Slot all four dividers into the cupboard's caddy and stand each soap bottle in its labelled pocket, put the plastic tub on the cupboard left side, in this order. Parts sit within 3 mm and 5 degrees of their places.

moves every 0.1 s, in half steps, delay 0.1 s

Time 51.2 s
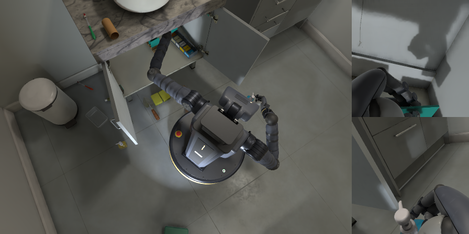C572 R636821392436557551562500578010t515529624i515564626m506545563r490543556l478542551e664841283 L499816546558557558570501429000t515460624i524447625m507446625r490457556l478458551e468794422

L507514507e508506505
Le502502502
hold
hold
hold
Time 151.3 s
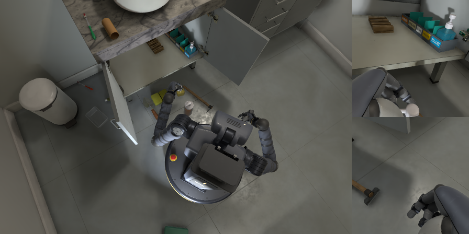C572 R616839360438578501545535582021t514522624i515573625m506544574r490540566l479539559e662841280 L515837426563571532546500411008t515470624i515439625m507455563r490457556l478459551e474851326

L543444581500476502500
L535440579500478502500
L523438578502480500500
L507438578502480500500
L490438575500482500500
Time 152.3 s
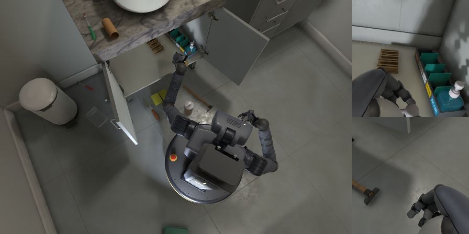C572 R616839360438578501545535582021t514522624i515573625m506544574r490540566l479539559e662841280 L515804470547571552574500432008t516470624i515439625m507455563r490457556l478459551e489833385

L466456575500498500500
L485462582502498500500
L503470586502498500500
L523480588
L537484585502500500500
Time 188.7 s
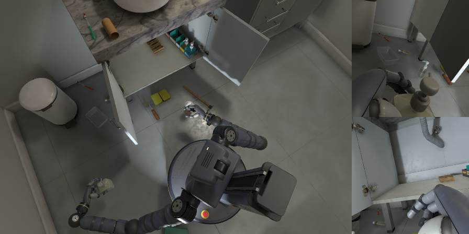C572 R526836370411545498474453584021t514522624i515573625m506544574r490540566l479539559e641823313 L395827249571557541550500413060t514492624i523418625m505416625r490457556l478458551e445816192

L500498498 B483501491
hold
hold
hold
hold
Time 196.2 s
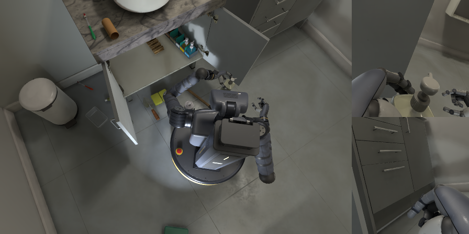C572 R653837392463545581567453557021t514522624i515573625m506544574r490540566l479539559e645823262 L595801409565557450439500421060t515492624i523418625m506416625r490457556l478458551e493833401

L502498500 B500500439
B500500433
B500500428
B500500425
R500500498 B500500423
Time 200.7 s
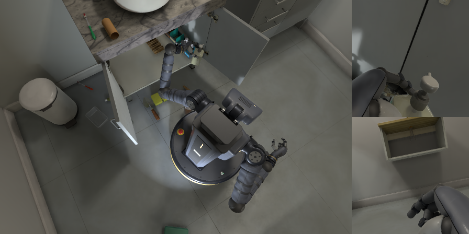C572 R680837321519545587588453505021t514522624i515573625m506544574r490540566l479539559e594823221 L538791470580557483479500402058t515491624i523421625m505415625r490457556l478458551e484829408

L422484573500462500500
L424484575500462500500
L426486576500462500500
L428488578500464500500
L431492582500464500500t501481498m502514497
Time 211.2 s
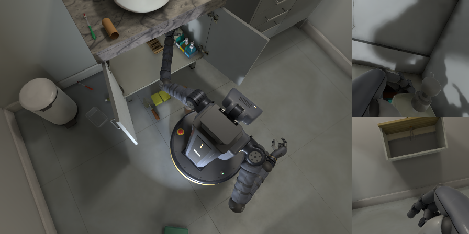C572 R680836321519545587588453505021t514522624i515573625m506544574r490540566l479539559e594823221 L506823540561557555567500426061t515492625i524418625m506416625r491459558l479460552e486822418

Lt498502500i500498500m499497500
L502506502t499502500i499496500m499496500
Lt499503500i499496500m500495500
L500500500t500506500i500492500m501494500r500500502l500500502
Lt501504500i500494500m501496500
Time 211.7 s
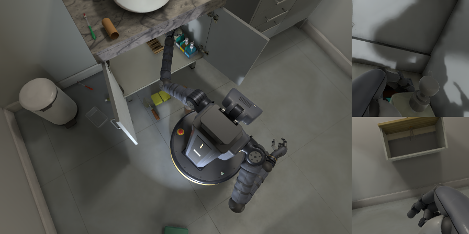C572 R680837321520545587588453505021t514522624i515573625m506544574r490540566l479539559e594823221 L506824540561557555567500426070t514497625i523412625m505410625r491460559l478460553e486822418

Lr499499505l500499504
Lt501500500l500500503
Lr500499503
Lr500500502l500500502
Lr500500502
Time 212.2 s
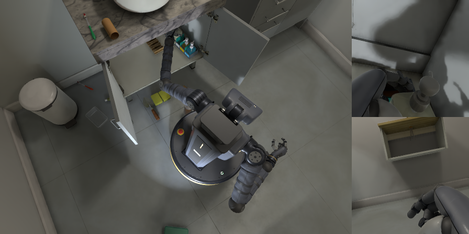C572 R680836321520545587588453505021t514522624i515573625m506544574r490540566l479539559e594823221 L506824540561557555567500426077t515500625i523407625m506407625r490460565l478460558e486822418

Ll501500501
hold
L500498498
L498496496l500501501
L498496496
L498498496
hold
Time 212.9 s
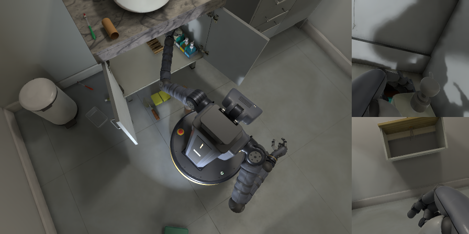C572 R680837321520545587588453505021t514522624i515573625m506544574r490540566l479539559e594823221 L506824539561557555567500426077t515500625i523407625m506407625r490460566l478461560e486822418

hold
Lt500496500i500504500m500504500
Li500505500m500505500
Lt500496500i500505500m500505500
Lt500496500i500505500m500505500
Lt500496500i500505500m500505500
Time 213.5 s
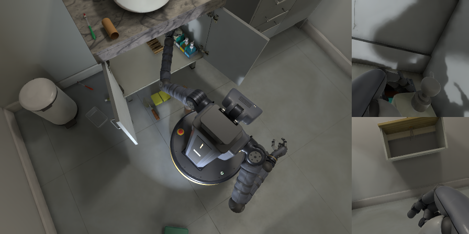C572 R680837321520545587588453505021t514522624i515573625m506544574r490540566l479539559e594823221 L506824539561557555567500426069t515496625i523412625m506412625r490460566l478461560e486822418

Lt500496500i500505500m500505500
Lt500499500i500501500m500501500
Lt500492500i500503500m500504499r500500499l501499499
Lt501484499i500507500m500507499r500500497l501500497
Lt501479498i499510499m500510498l501500497
Lr500500497l501500497
L500494502t501479498i499511499m500512498r500500497l501500497
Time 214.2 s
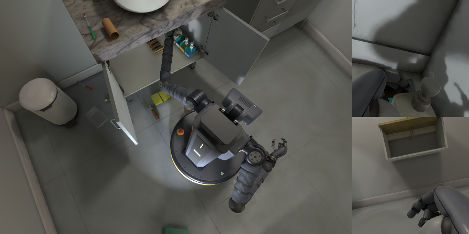C572 R680837321520545587588453505021t514522624i515573625m506544574r490540566l479539559e594823221 L506824539561557555567500426061t515492624i524417625m506415625r490460563l479461557e486822418

L500490502500502500500
L502490506500506500500t502479498r500500497l500500498
L503492508500510500500l500500498
L502496506r500499497l500499498
L500500502502502500500
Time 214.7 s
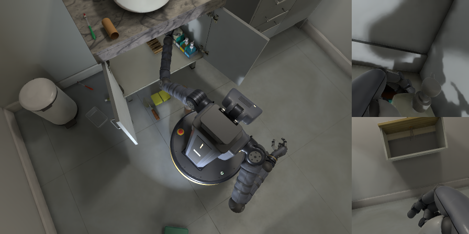C572 R680836321520545587588453505021t514522624i515573625m506544574r490540566l479539559e594823221 L506823540564558551563499422061t514492624i524418625m505415625r490460559l479461553e485820419

L500504500
L500508500t502484499i499507500m500509499l500499499
Lt500494500i500502500m500503500l500500499
Lt499501500i500499500m500499500r500500501l500501501
Lt499502500i500498500m500497500l500501501
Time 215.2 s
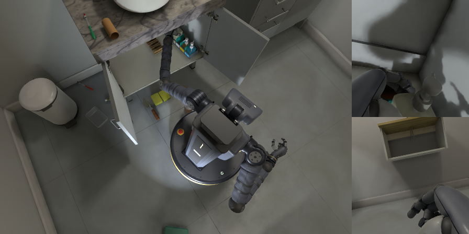C572 R680837321519545587588453505021t514522624i515573625m506544574r490540566l479539559e594823221 L506823540564557552563500422063t515494624i524417625m505415625r490459558l479460552e486821419

Lt499502500i500496500m500496500
Lt499503500i500496500m500495500
L500502500t500505500i500492500m500494500r500500502l500500503
Lt500504500r500501504
Lt500501500m501498500r500501504l501501503
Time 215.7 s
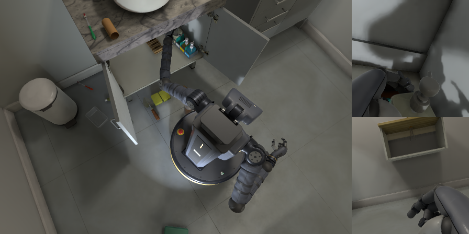C572 R680837321520545587588453505021t514522624i515573625m506544574r490540566l479539559e594823221 L506824540564557552563500422075t514499624i524409625m505409625r490459560l478461554e486821419

Lr500500504l501501503
Lr500499503
Lr500500502l500500502
Lt501500500r500500502
Ll500500501
hold
L498498498i499500500
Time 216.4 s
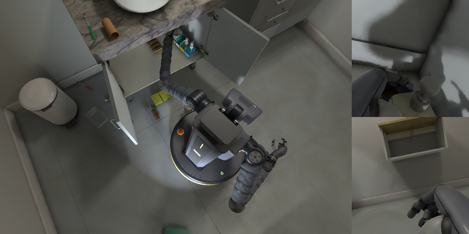C572 R680837321520545587588453505021t514522624i515573625m506544574r490540566l479539559e594823221 L506824540564557552563500422077t515499624i524407625m506408625r491460566l479461559e486821419

L489492489
L476486480e483498483
L468484475
L463480471
L461480469
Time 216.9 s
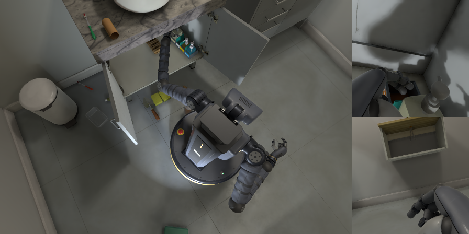C572 R680837321519545587588453505021t514522624i515573625m506544574r490540566l479539559e594823221 L500821535564557552563500422077t515499624i523407625m506408625r491460566l479461559e482821414

L463480471
L481490484
L500500498
L504502504
hold
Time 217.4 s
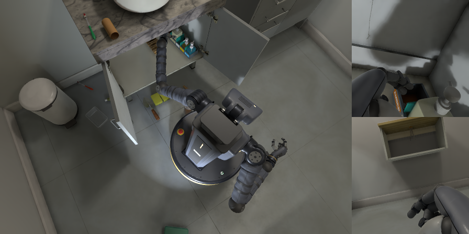C572 R680837321519545587588453505021t514522624i515573625m506544574r490540566l479539559e594823221 L496819531564557552563500422077t515499624i523407625m506408625r491460566l479461559e480822412

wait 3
Lt500503500i500496500m500497500r499501505l500500502
Lt500508500i499492500m499493500r499499525l502503512
Lt500511499i498492500m498489500r496473550l499490538
Lt500509499i498492499m498490500r497442548l494457546
Lm499493500r498443526l491437528
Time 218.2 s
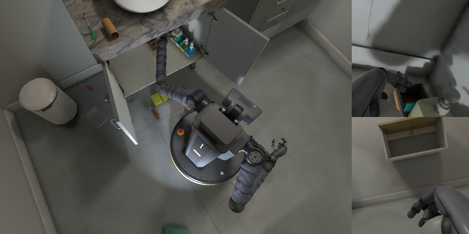C572 R680837321520545587588453505021t514522624i515573625m506544574r490540566l479539559e594823221 L496818531564557552563500422093t515507624i522399625m505400625r489457597l480464577e480822412

Lr501461504l495451505
Lr501483498l499475493
Ll500490495
L501504492502502504500
L504512474505502510500
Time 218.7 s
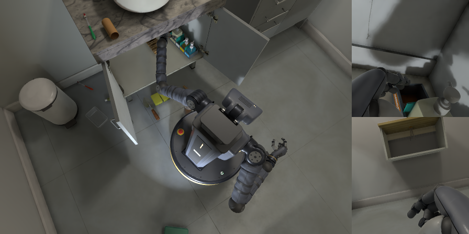C572 R680837321520545587588453505021t514522624i515573625m506544574r490540566l479539559e594823221 L496818531564557552563500422096t515512623i521396625m504394625r488394622l472398603e480822412

L508520449509502515500t500495501i500504501m500505500r500504500l500503502
L514524425512506521500
L521526410514512523500m500505500r500504500e488544409
L528524405514516523500t500494501m499500500e488534403
L534522405512520519500t500500501m500501500e488524405
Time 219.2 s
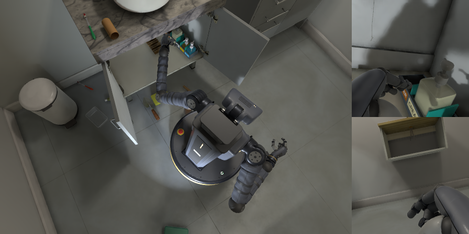C572 R680837321520545587588453505021t514522624i515573625m506544574r490540566l479539559e594823221 L498824516557562554558517420091t515507624i521403627m504398625r488398622l472399604e479832396

L538520406509524515500e486512407
L540518408509528513500m500501500
L542516408507532511500
L545514410503534510500
L545512412501534506500
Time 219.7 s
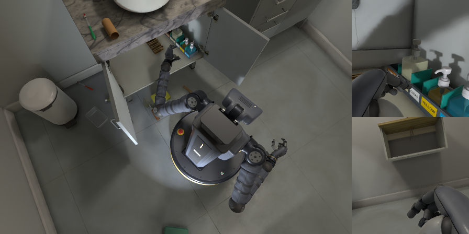C572 R680837321519545587588453505021t514522624i515573625m506544574r490540566l479539559e594823221 L509829490559566547535532412091t515507625i521404627m504399625r488399622l472399604e475834371

L543516412498536504500
L539518410496536502500e491480441
L531522411494536501500e510500447
L523526414492538499500e512500453
L515530416490538499500e513498459
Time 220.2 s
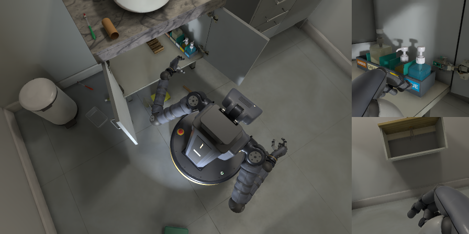C572 R680837321520545587588453505021t514522624i515573625m506544574r490540566l479539559e594823221 L519834465567569526504532405091t515507625i521404627m504399625r488399622l472399604e472828353

L505534417488536497500e525516464
L495540418486536495500e524516470
L485546423486536495500
L474550428484534495500
L466552433482532496500
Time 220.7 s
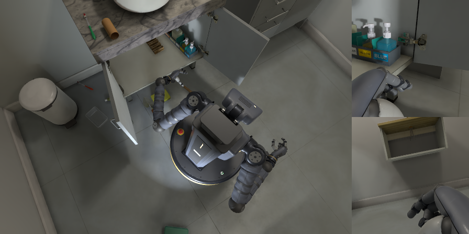C572 R680836321519545587588453505021t514522624i515573625m506544574r490540566l479539559e594823221 L520844441572569495473522406091t515507625i521404627m504399625r488399622l472399604e477830343

L464554435480532496500
L466558433478530496500
L474560430478526496500
L490560429478522496500
L505552437484516497500
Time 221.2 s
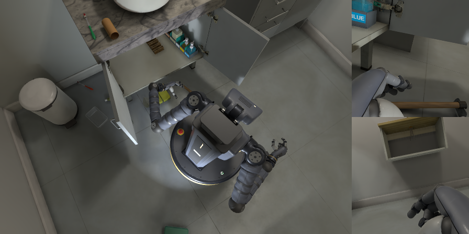C572 R680837321519545587588453505021t514522624i515573625m506544574r490540566l479539559e594823221 L511859421569562463449507414091t515507625i521404627m504399625r488399622l472399604e474826342

L516536454492508499500
L518520472496504500500
L509508489
hold
hold
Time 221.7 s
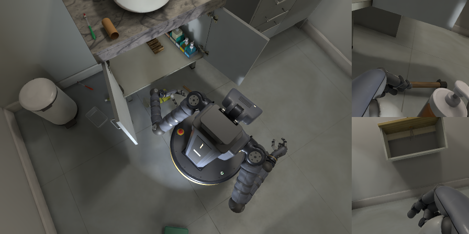C572 R680837321519545587588453505021t514522624i515573625m506544574r490540566l479539559e594823221 L514867410567557452442500419091t515507625i521404627m504399625r488399622l472399604e476826338

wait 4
L500502500
hold
hold
hold
L515506491
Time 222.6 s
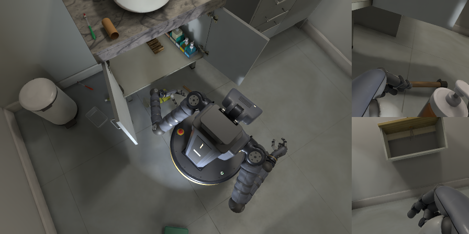C572 R680837321520545587588453505021t514522624i515573625m506544574r490540566l479539559e594823221 L514868410567557452442500419091t515507625i521403627m504399625r488399622l472399604e476827338

L530516477
L540520471
L543522468
L542520470
L534518475
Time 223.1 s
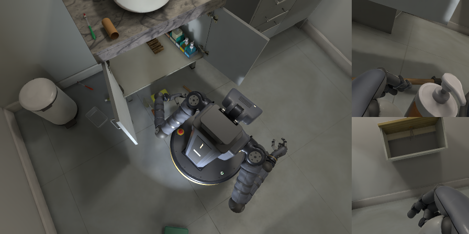C572 R680837321520545587588453505021t514522624i515573625m506544574r490540566l479539559e594823221 L523872403567557452442500419091t515507625i521403627m504399625r488399622l472399604e481828332

L530516479
L527512482
L515506489
hold
L500500500
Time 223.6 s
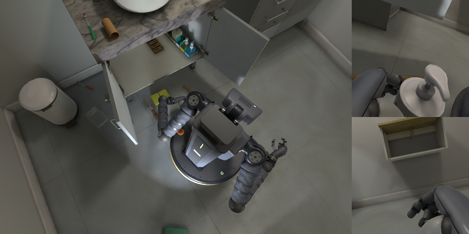C572 R680837321520545587588453505021t514522624i515573625m506544574r490540566l479539559e594823221 L530875399567557452442500419091t515507625i521403627m504399625r488399622l472399604e486829327

Lt500497500i500493498m500504500r500504500l500503501
Lt500496500m500505500
Lt500496500m500505500r500504500l500501501
L500500500t500497500m500505500r500504500l500503502
Lt500496500m500505500r500504500l501510504
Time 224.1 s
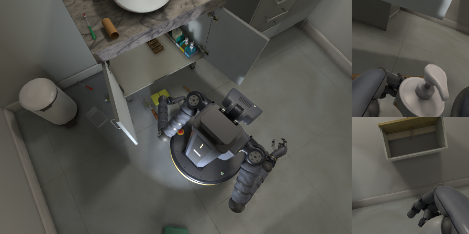C572 R680837321520545587588453505021t514522624i515573625m506544574r490540566l479539559e594823221 L530875399567557452442500419086t515502625i521396625m504405625r488404622l472402606e486829327

Lm500505500r500505500l501502501
Lt500497500m500505500r500505500l500503501
Lt500497500m500505500r500505500l500507501
Lt500497500m500499500r500505500l500505501
Lt500497500m500498500r500505500l500507500
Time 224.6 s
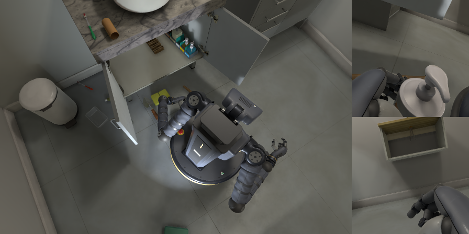C572 R680837321519545587588453505021t514522624i515573625m506544574r490540566l479539559e594823221 L530876399567557452442500419078t515497625i521396625m504411625r488412622l472413609e486829327

Lt500497500r500505500l500505500
Lt500497500r500505500l500506500
Lt500497500r500501500l500506500
Lt500501500r500499500l500506500
Lt500493500i500504501m500502500r500492500l500486499
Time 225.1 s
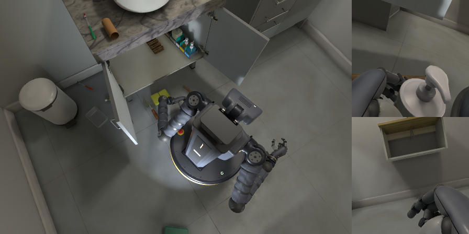C572 R680837321519545587588453505021t514522624i515573625m506544574r490540566l479539559e594823221 L530876399567557452442500419077t515494625i521396625m504409625r488415622l472423609e486829327

Lt500484499i500509502m500505499
Lt501477498i500511503m500507500
Lm500507499r500501500
Lt501479497i500507501m500511499l500502501
Li500508500r500503500l500503501
